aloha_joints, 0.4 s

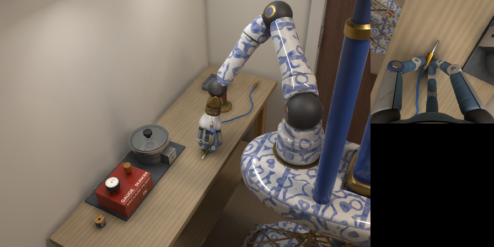R joints 58 54 48 127 -49 23 25, 416 -10 17, 6 34 -94, 100 -2 6, 7, tips 0 -24 146, 6 1 147, -5 2 147. Torso joints 566. Base. Camera -144 919 1066, 44 -63 -64, -86 -51 -9
[1.004, 0.951, 0.834, 2.210, -0.857, 0.401, 0.430, 0.05, 0.000, -0.024, 0.146, 0.006, 0.001, 0.147, -0.005, 0.002, 0.147, 0.566, 0.000, 0.000, 0.000]

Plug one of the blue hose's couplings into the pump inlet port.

[1.017, 0.925, 0.870, 2.221, -0.829, 0.422, 0.429, 0.10, 0.000, -0.010, 0.140, -0.015, -0.009, 0.132, 0.016, -0.009, 0.131, 0.566, 0.000, 0.000, 0.000]
